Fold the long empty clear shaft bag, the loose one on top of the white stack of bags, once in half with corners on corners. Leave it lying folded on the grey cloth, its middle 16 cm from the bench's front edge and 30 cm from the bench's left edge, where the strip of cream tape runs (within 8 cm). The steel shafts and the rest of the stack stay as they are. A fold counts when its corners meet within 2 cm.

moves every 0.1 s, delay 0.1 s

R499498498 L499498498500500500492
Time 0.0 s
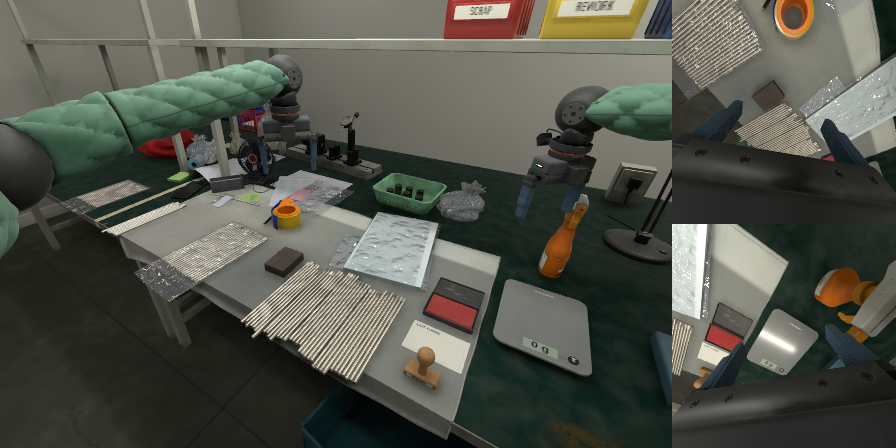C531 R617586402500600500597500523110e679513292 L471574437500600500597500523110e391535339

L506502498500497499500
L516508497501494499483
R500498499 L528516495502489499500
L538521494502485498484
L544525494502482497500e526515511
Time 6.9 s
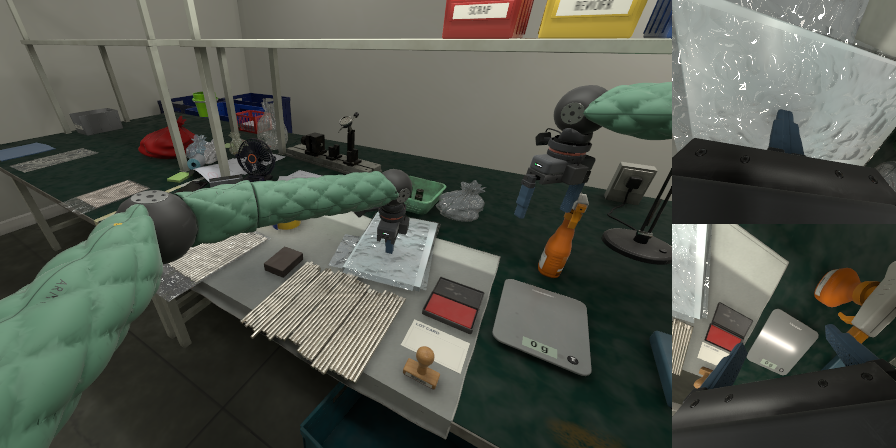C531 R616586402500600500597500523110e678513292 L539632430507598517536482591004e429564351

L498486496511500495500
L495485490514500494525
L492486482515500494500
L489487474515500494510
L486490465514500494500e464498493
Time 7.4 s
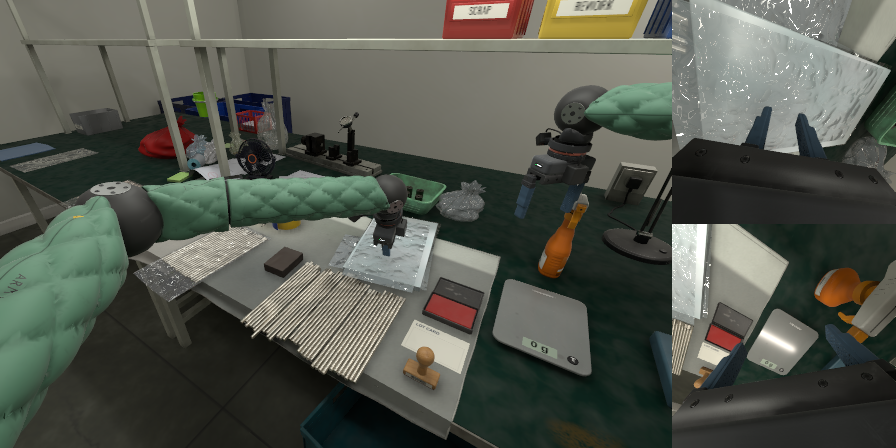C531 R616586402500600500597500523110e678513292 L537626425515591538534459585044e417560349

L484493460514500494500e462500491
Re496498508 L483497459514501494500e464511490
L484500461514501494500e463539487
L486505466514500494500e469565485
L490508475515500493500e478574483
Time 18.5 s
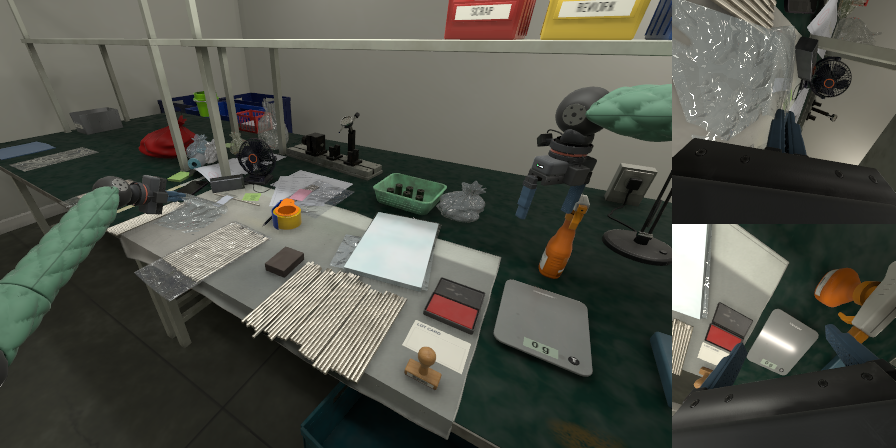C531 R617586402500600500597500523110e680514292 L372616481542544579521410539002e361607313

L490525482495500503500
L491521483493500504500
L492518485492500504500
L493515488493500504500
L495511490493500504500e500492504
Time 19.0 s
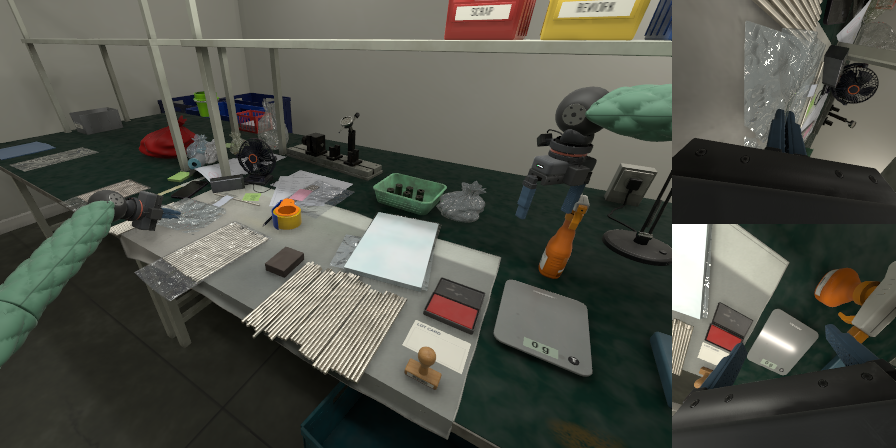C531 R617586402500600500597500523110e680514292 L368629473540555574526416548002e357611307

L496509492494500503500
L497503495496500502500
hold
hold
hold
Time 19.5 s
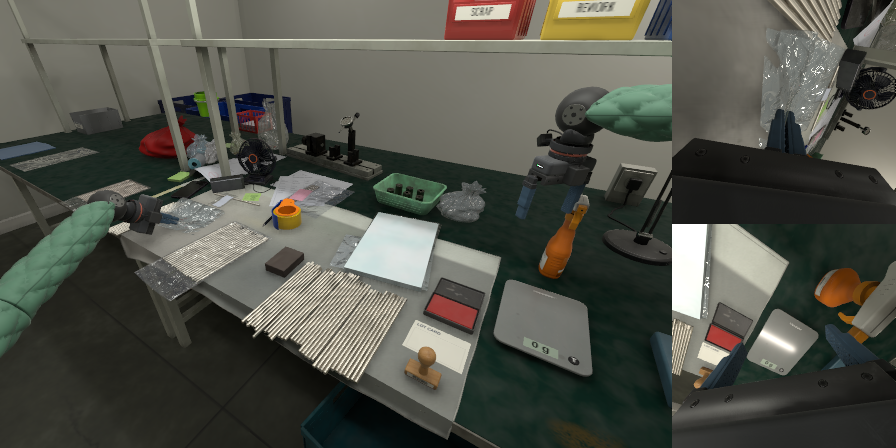C531 R617586402500600500597500523110e680514292 L366632471537562569529421554002e355608307

hold
hold
hold
L502498497500497500500
L504498495500494500500
L505499494500493500500
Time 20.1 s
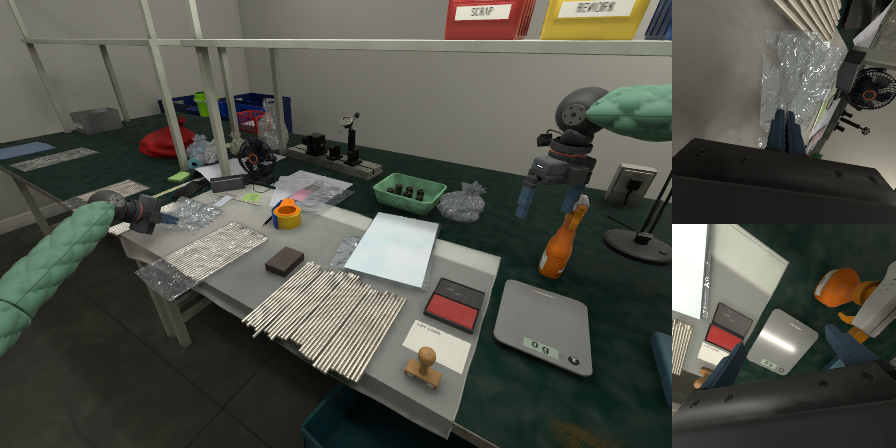C531 R617586402500600500597500523110e680514292 L367632471536562570528421555002e355609306

L505499494500494500500
L503499496501496500500
hold
hold
L500498499
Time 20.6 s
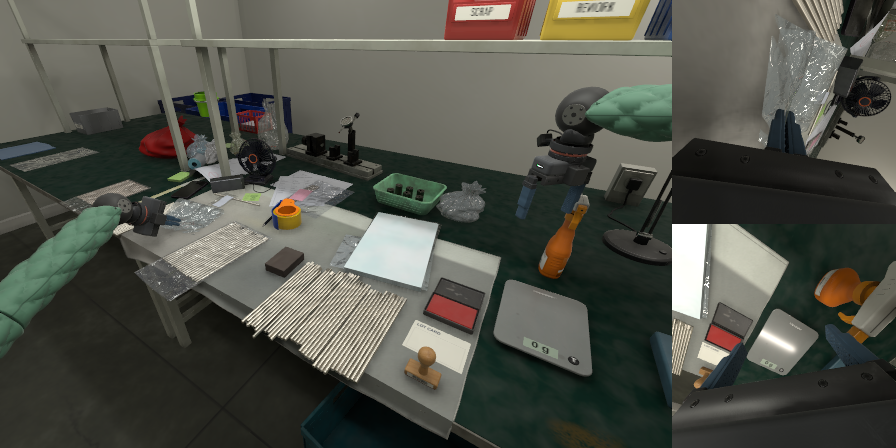C531 R617586402500600500597500523110e680514292 L369632469530561573524421557002e352610302

L500498499500500500512
L500496500
L501493502499500500532
L502492504495500501500
L503493505491500504527
L503495505487500506500
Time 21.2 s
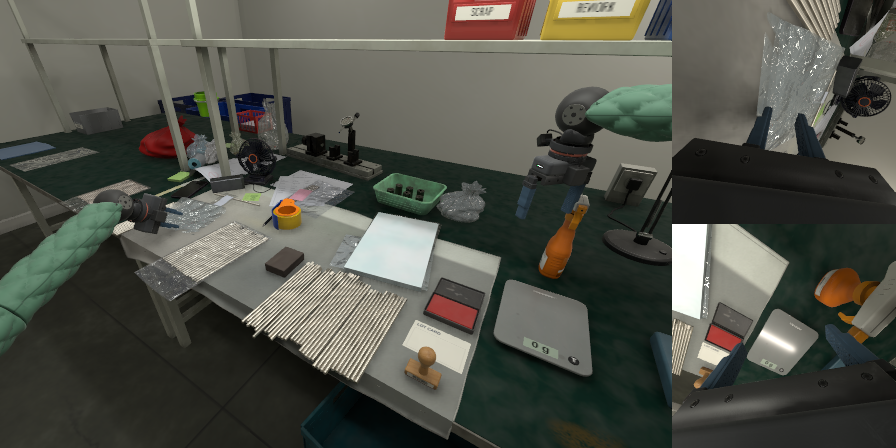C531 R617586402500600500597500523110e680514292 L369631470530564571524423559034e353608305

L502497504484500507500
L500500501483500507500
L500503498483500507500
L498504496484500507500
L497502494487500506500
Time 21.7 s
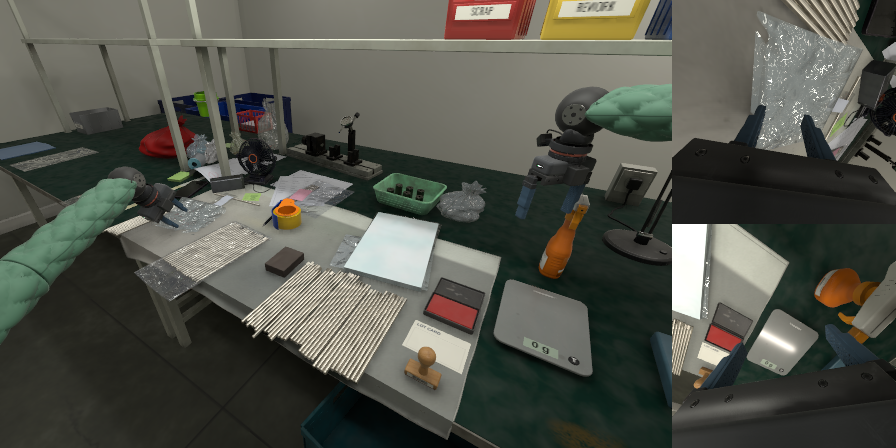C531 R617586402500600500597500523110e679514292 L370631472521583551532445577050e361595317

L496501491492499504500
L494500487495499502500
L493499485497500501500e498498499
L494496485499500500504e494499496
L496486487502500499500
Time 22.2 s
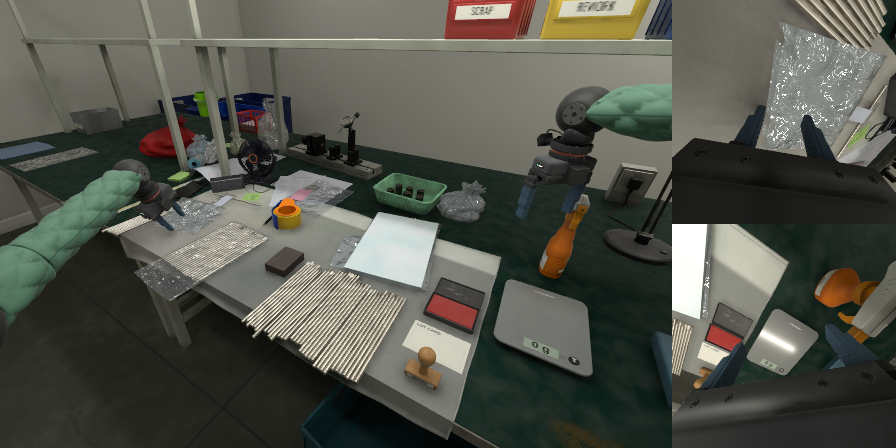C531 R617586402500600500597500523110e680514292 L368632467516591538535459584050e362591320

L496474490504500498512
L498459495506500497500
L500451498507500497509
R500498498 L501452500507501497500
L500461500505500498500e500488502
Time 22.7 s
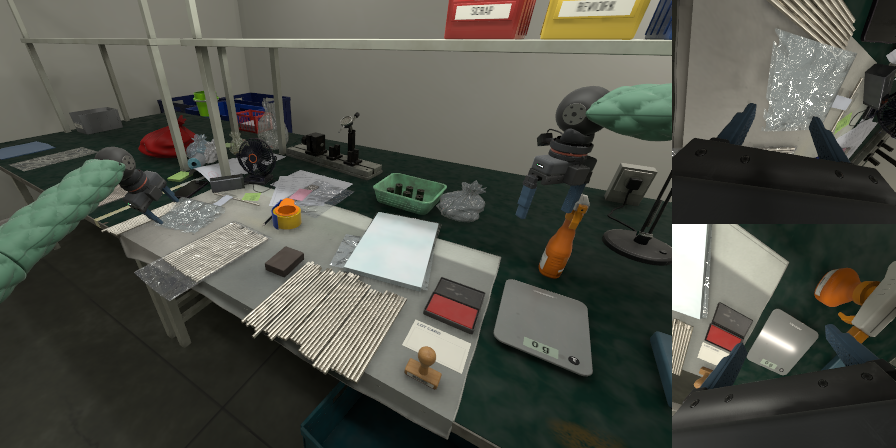C531 R617585402500600500597500523110e680514292 L367617464518588545533452581075e354589314

L500478500503500498500
L500491499
hold
hold
hold
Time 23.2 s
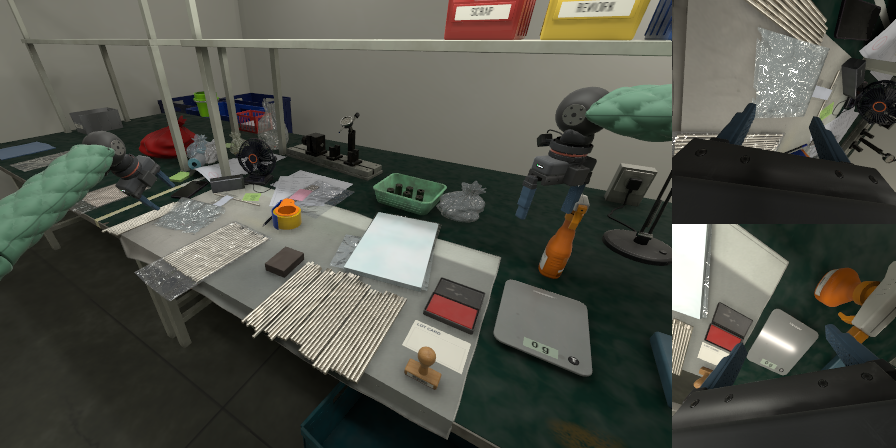C531 R617586402500600500597500523110e680514292 L367607464520585549532447578075e352586313

hold
L499498499
hold
hold
hold
hold
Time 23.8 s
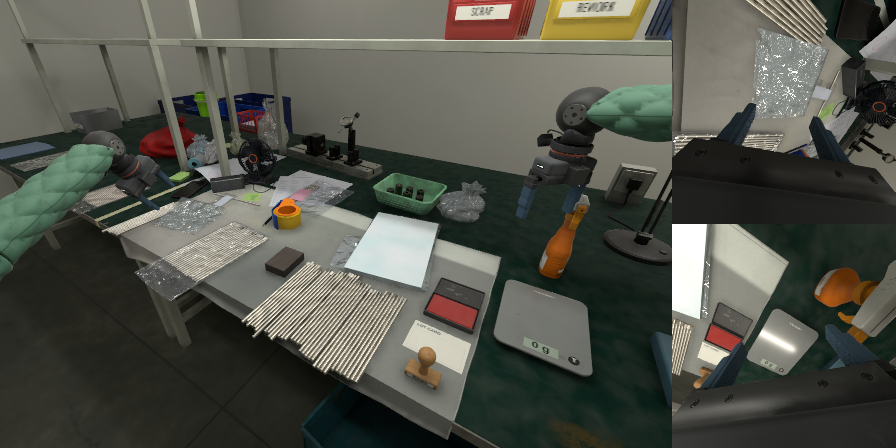C531 R617586402500600500597500523110e680514292 L367607464521585549532447578075e352586313

hold
hold
hold
hold
hold
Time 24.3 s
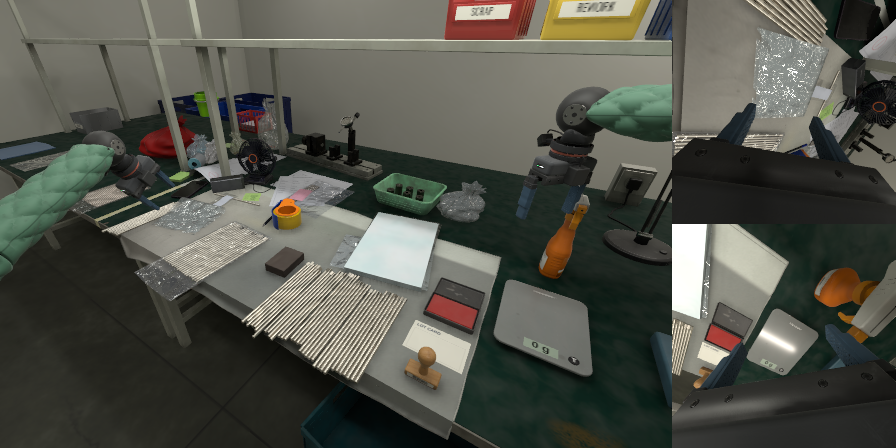C531 R617586402500600500597500523110e680514292 L367607464521585549532447578075e352586313

done
